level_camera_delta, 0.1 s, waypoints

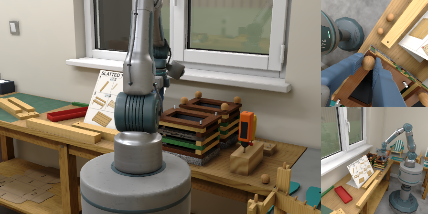R -7 460 1622, 0 100 0, 23 0 97, 30. Base. Camera 647, 0 27 96, 100 0 0

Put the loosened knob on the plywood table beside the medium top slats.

R489498498500414501489 B500499500
